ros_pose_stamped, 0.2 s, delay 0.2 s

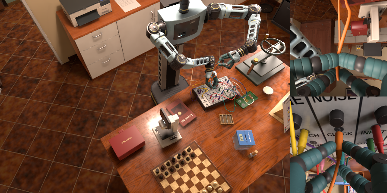R 434 114 857, 64 -5 -76, 7 100 0, 5, tips 19 -10 131, 19 11 132, -19 5 130, -19 -5 130. L 426 115 1117, -7 -86 -50, 100 -8 0, 0, tips 19 5 109, 19 -6 108, -19 -7 129, -19 6 129. Base. Camera 1139 -650 2265, -51 14 -85, 37 93 -6
right_pose: {position: {x: 0.4344, y: 0.1142, z: 0.8573}, orientation: {x: 0.034, y: 0.939, z: -0.014, w: 0.343}}
right_gripper: {position: 0.0046}
right_thumb: {thumb_x: 0.0192, thumb_y: -0.0098, thumb_z: 0.1309}
right_index: {index_x: 0.0186, index_y: 0.0110, index_z: 0.1316}
right_middle: {middle_x: -0.0186, middle_y: 0.0050, middle_z: 0.1298}
right_ring: {ring_x: -0.0186, ring_y: -0.0053, ring_z: 0.1298}
left_pose: {position: {x: 0.4263, y: 0.1154, z: 1.1169}, orientation: {x: 0.636, y: 0.587, z: -0.368, w: 0.339}}
left_gripper: {position: 0.0000}
left_thumb: {thumb_x: 0.0186, thumb_y: 0.0049, thumb_z: 0.1086}
left_index: {index_x: 0.0186, index_y: -0.0057, index_z: 0.1078}
left_middle: {middle_x: -0.0186, middle_y: -0.0068, middle_z: 0.1292}
left_ring: {ring_x: -0.0186, ring_y: 0.0063, ring_z: 0.1293}
base: {forward: 0.0000, left: 0.0000, turn_left: 0.000}

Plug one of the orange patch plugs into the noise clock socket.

right_pose: {position: {x: 0.4345, y: 0.1135, z: 0.8565}, orientation: {x: 0.035, y: 0.939, z: -0.015, w: 0.343}}
right_gripper: {position: 0.0000}
right_thumb: {thumb_x: 0.0189, thumb_y: 0.0062, thumb_z: 0.1229}
right_index: {index_x: 0.0186, index_y: -0.0148, index_z: 0.1176}
right_middle: {middle_x: -0.0186, middle_y: -0.0151, middle_z: 0.1175}
right_ring: {ring_x: -0.0186, ring_y: 0.0151, ring_z: 0.1175}
left_pose: {position: {x: 0.4262, y: 0.1153, z: 1.1170}, orientation: {x: 0.636, y: 0.587, z: -0.368, w: 0.339}}
left_thumb: {thumb_x: 0.0186, thumb_y: -0.0078, thumb_z: 0.0975}
left_index: {index_x: 0.0186, index_y: 0.0125, index_z: 0.0888}
left_middle: {middle_x: -0.0186, middle_y: -0.0032, middle_z: 0.1277}
left_ring: {ring_x: -0.0186, ring_y: 0.0029, ring_z: 0.1280}
base: {forward: 0.0000, left: 0.0001, turn_left: 0.000}
